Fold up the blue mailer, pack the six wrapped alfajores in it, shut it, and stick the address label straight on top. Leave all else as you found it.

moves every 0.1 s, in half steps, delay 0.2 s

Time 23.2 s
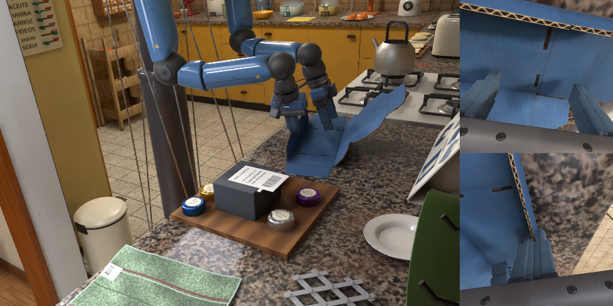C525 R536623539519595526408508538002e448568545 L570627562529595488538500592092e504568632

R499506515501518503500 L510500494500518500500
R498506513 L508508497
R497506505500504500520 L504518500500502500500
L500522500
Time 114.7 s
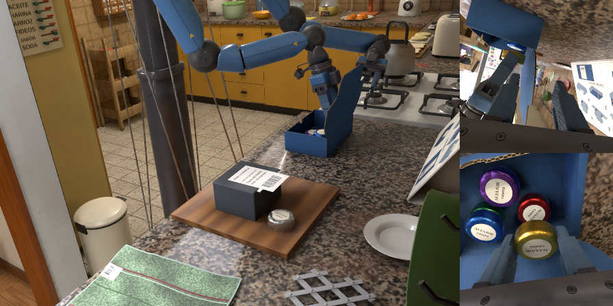C525 R568615548525595483557500582053e474562551 L597603573455539420589512455044e548554631

R497526501
R498508499500500500510
R500498500
hold
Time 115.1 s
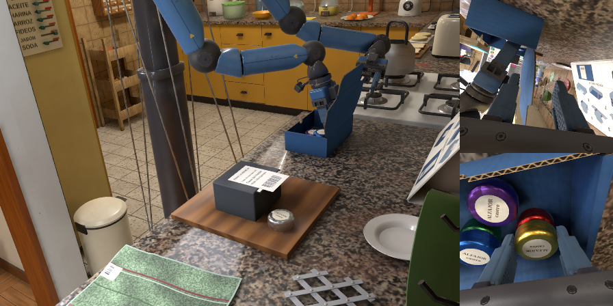C525 R568624548525595483557500582053e474562551 L597603573455539420589512455044e548554631

hold
hold
hold
R498456499
R494414495
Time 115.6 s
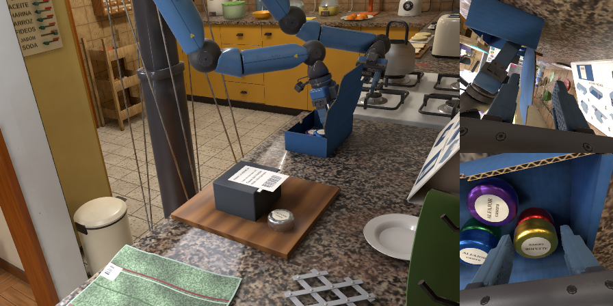C525 R568624548525595482558500582063e474562551 L597603573455539420589512455044e548554631

R472406468502502501500
R443422435503504504500
R417454406504508504500
R404486389505512507509
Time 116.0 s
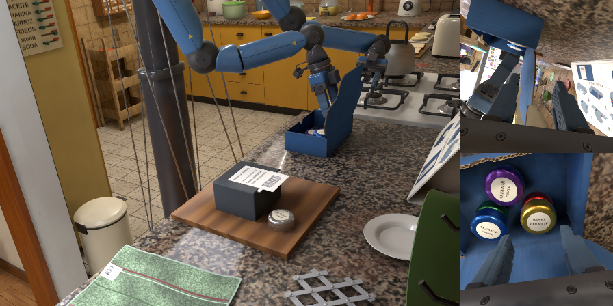C525 R566610546525595483558499582063e472563550 L597603573454539420589512455044e548554631

R401500382507514508500
R403500381507514508500
R418500375505514507500
R433502367504514509500
